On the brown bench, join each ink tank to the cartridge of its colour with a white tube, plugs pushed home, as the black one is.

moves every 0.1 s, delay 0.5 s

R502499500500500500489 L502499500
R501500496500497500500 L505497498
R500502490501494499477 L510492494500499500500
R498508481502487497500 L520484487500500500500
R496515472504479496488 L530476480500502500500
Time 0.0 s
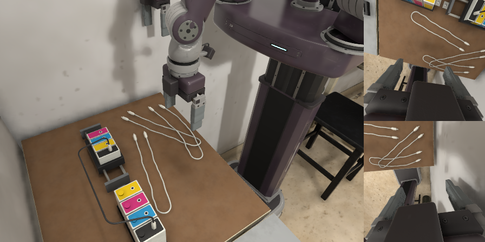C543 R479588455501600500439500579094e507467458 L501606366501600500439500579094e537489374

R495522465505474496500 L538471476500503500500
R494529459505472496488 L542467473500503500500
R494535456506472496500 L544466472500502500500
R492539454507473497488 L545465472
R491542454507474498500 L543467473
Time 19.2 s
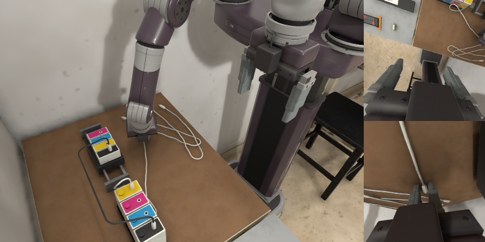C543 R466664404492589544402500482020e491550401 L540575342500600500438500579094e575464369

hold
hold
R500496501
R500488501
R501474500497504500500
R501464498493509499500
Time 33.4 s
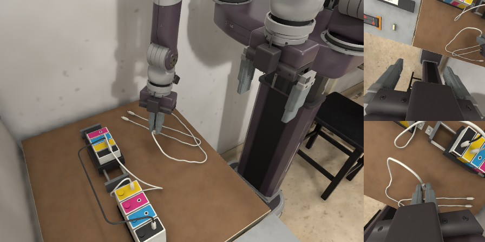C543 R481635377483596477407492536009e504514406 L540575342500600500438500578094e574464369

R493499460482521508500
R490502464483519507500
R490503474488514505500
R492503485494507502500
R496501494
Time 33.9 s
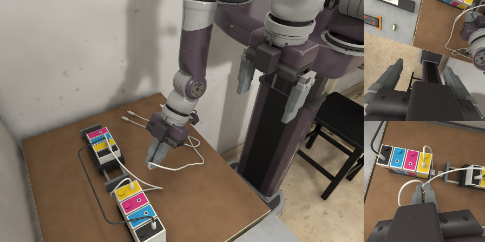C543 R479634345453579461427490568009e517525393 L540575342500600500438500579094e574464369

R499500500499501500500
R500499501
hold
hold
hold
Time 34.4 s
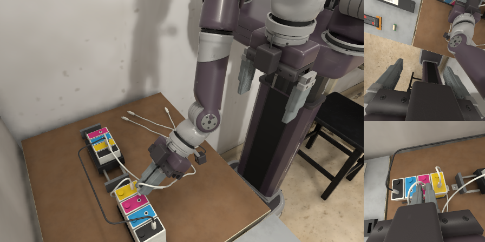C543 R474635331437566460446500584009e521537388 L540575341500600500438500579094e574464369

R500502501499500500500
R500504501
R500506501499500500500
R501506501
R501507501
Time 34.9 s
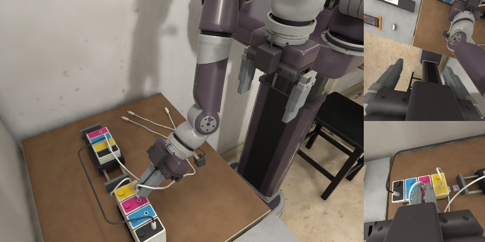C543 R474635331437566460447500585009e521537388 L540575342500600500438500578094e574464369

R501506501
R501506502
R501506502
hold
hold
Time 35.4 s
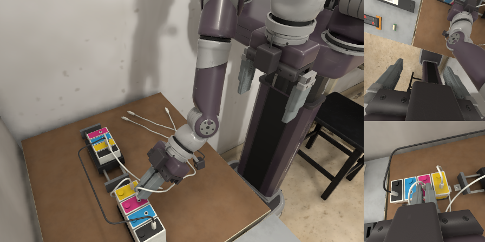C543 R474638331437566459447501585009e521541388 L540575342500600500438500579094e574464369

hold
hold
hold
R501506502
R501508502
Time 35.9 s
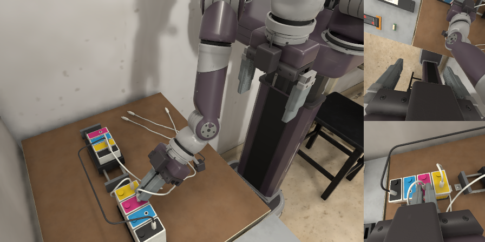C543 R474639331436565459447501585009e521542388 L540575342500600500438500579094e574464369

R501509503
R501510503
hold
hold
hold
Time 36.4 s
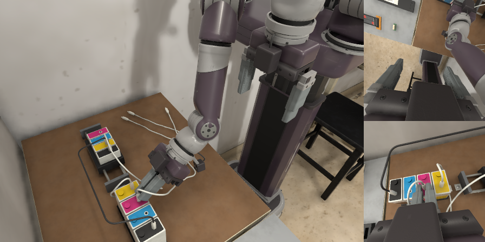C543 R474640331435564459447501585009e521543388 L540575342500600500438500579094e574464369

hold
hold
hold
R500504502
R500501501
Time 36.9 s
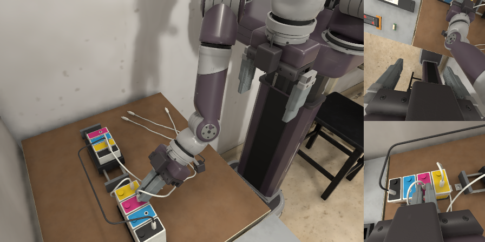C543 R474640331435564459447501585009e521544388 L540575342500600500438500579094e574464369

R500499501
R500498501
hold
R500498501499500501510
R500498501499500501508
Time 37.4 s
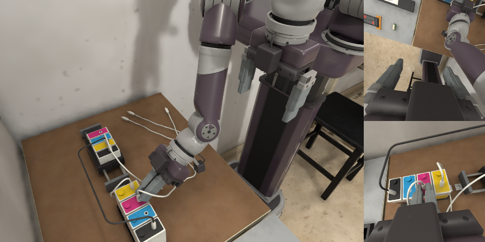C543 R474640331436565459447501585009e521543388 L540575342500600500438500578094e574464369

hold
hold
hold
hold
hold
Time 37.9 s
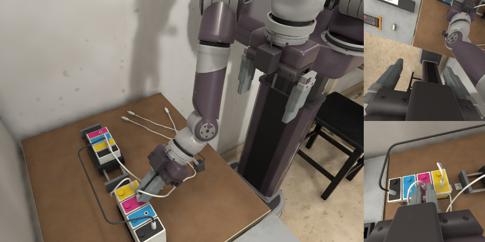C543 R474640330436565459447501585017e521542388 L540575342500600500438500578094e574464369

hold
R500498502
hold
R500499502
hold
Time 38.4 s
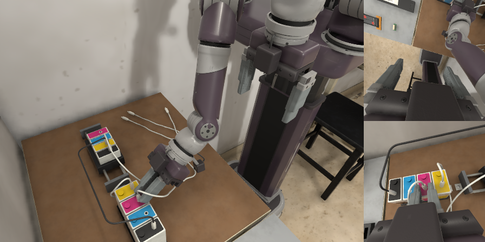C543 R474640331436565459447501585017e521542388 L540575342500600500438500579094e574464369

hold
R497498499
R495497498
R496497499
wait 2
R501499501500500500483
hold
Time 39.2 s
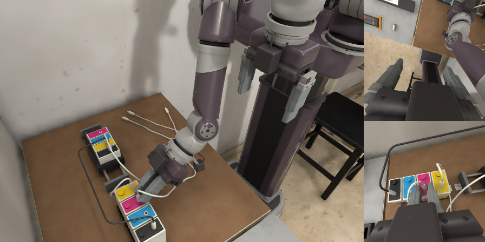C543 R473640330436565459447501585017e520542388 L540575342500600500438500579094e574464369

hold
hold
hold
R501502502
R501504503
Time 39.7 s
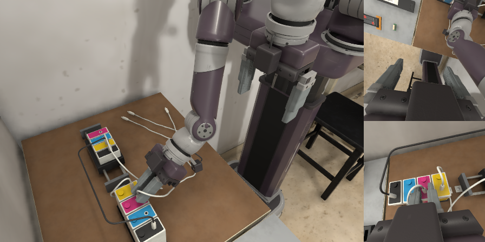C543 R473639330436565459447501585010e520542388 L540575342500600500438500579094e574464369

R501505503
R501506503
R501507503
hold
hold
R500503502
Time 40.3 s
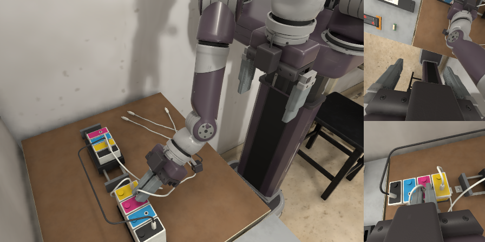C543 R473639330435564459447501585009e520543388 L540575342500600500438500579094e574464369

R500500502
R500499502
R500498502
hold
R500497502500500500510
R500497502500500500508
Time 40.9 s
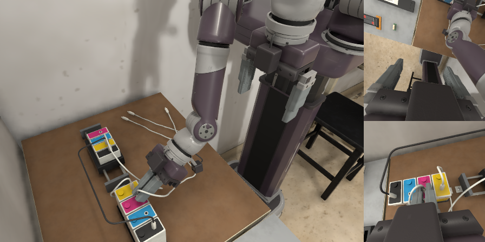C543 R473639330436565459447501585009e520542388 L540575342500600500438500579094e574464369

hold
hold
hold
hold
hold
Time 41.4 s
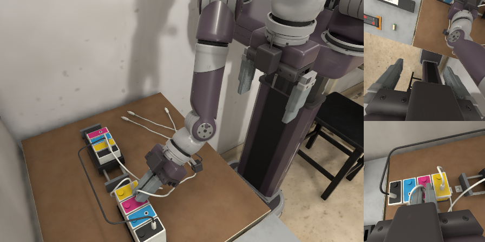C543 R473639330436565459447501585019e520542388 L540575342500600500438500578094e574464369

hold
R504498503
R509497506
R517494511
R521490516500499500500
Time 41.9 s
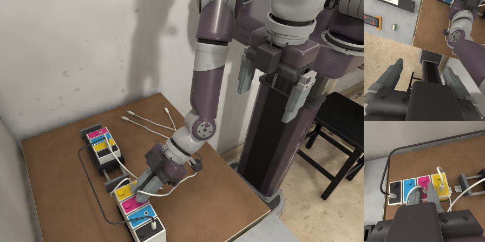C543 R473639330436565459447501585017e520542388 L540575342500600500438500579094e574464369

R518489524505494499500
R511490531511489498500
R502495534515483497500
R496501534517479496500
R492504538518477496500
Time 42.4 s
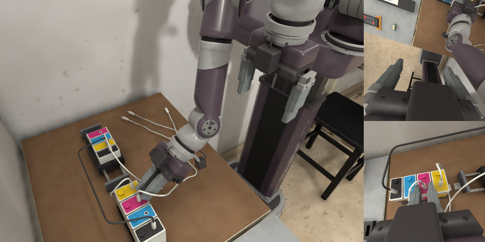C543 R479637334437566459446501584017e523537389 L540575342500600500438500578094e574464369

R491505541517476495500
R489506546516476493500
R488507551516476492503
R487507554518478492500
R486507553521480494500
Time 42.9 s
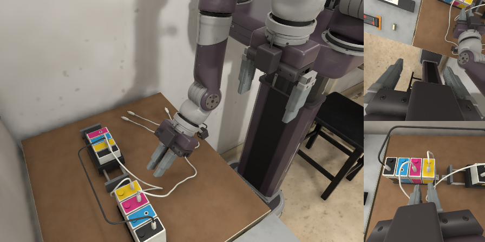C543 R481635348451577459425487565017e516524395 L540575342500600500438500579094e574464369

R487508551522480494500
R488508547521481493500e473499509 Le499500501
R489506537516484497500e488505513 Le500499500
R490504527511488501500
R491502521509490505500
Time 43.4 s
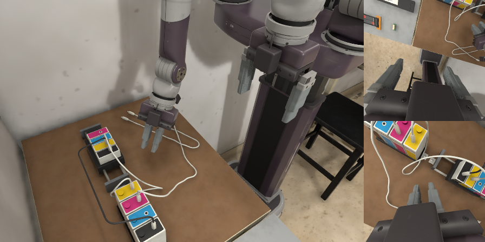C543 R474639375479594473403485520020e499518407 L540575342500600500438500578094e574464369

R493502519509490505500
R491503522510487507500
R488505528513483510500
R486505531515479512500
R486505532517478512500
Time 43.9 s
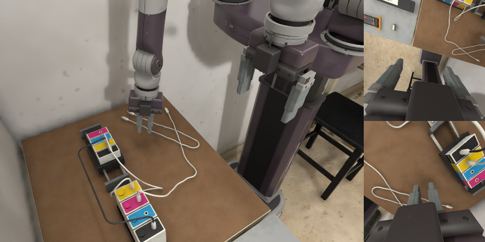C543 R470642392488599493401487492020e495520414 L540575342500600500438500579094e574464369

R487506530518478512500
R488506527518479511500e506516502
R489506525519479510500e500515494
R489506522520479509500e500516493 Le500500500
R490507520520480509500e502521495 Le500499500
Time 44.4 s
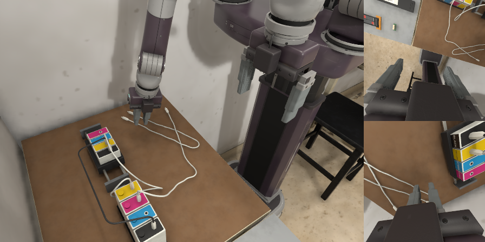C543 R464645405473596508411479459020e501527422 L540575342500600500438500579094e574464369

R492509519520482508500
R494510515516486506500
R497510510510491504500
R499507505505496502500
R500504503
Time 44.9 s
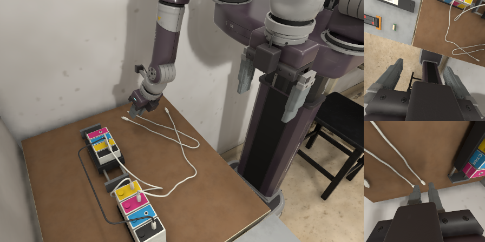C543 R458648418452584524438487423020e503536421 L540575342500600500438500579094e574464369

hold
hold
hold
hold
hold
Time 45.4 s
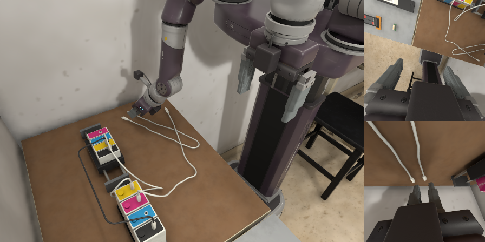C543 R456653424441575531453500412020e503544419 L540575342500600500438500579094e574464369

R501499500
hold
R501499500
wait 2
R497502503
R493505505
R487509508
R483511509500501501500
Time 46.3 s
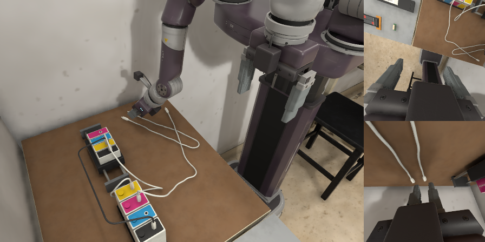C543 R456653424441575531453500412020e503544419 L540575342500600500438500579094e574464369

R484513509
R488513507
R493512505
R498509503
R500505501
R500503500
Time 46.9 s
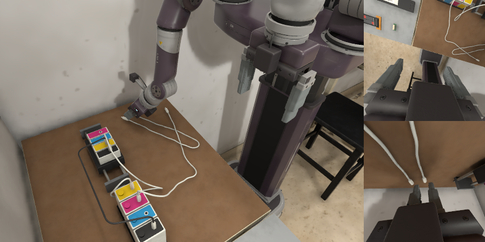C543 R449658427441574532452500412020e499550422 L540575342500600500438500579094e574464369

hold
hold
hold
R500501500499500499479
hold
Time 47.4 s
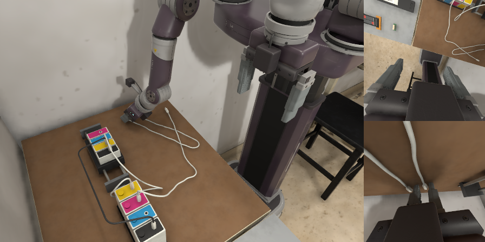C543 R447663429441574532452500412021e497554423 L540575342500600500438500579094e574464369

hold
hold
hold
hold
R500496501 Le503502502
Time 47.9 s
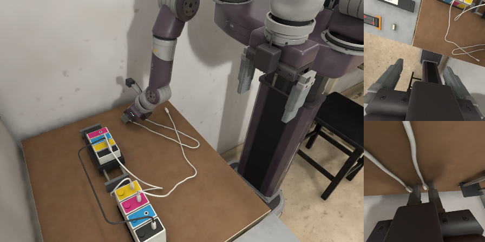C543 R447663429441574532452500412010e497554423 L540575342500600500438500579094e574464369

R501489500
R502477499497503500500
R504468496493506498500
R507470491487511496500
R510476485482516494500
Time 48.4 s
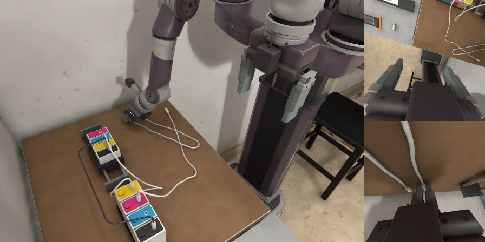C543 R447663428441574532452500412009e497554423 L540575342500600500438500578094e574464369

R513482479480518492500
R514485476480519491500
R515487472481519490500
R517487469482520489500
R520488466483520488500
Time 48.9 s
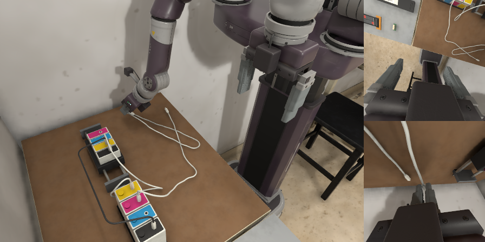C543 R449651425447581527443489419009e498537425 L540575342500600500438500578094e575464369

R521489464483520487500
R522490461484520486500
R522490458484520486500
R522490454483519491500
R522490450481519497500
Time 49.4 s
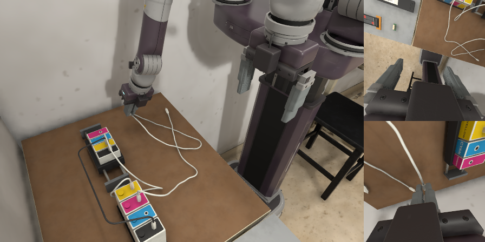C543 R456643411468594512416478450009e496524421 L540575342500600500438500579094e575464369

R522491448480517501500
R522491449480516503500
R521492450481515505500
R520493449482515506500
R518494448484517506500
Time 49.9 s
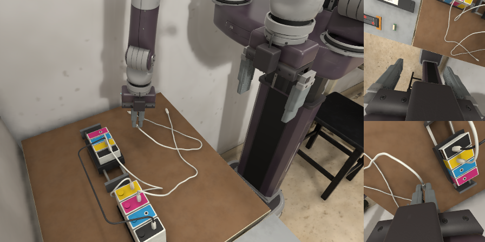C543 R466638388487599491402486489009e492516410 L539575342500600500438500579094e575464369

R516494444484520506500
R515495445483522506500
R513496450483522506500
R510496457483522505500
R507497464482522503500
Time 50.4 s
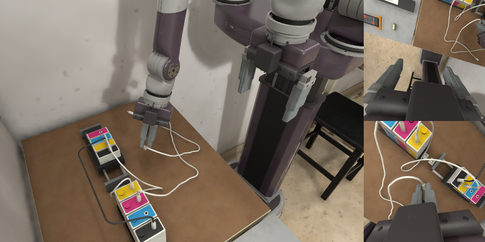C543 R476635362473590466405480523009e508519404 L540575342500600500438500578094e575464369

R503499468482522502500
R499502470482521502500
R497503474485517502500
R495503483490510502500
R495502491495505501500
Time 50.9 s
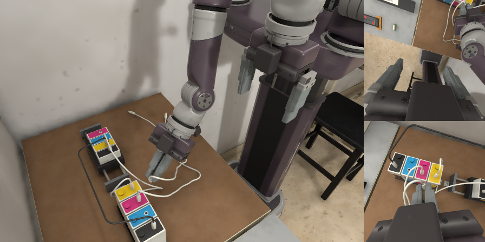C543 R482633336449575458424484563009e522530391 L540575342500600500438500579094e575464369

hold
hold
hold
R500500501
R500500501
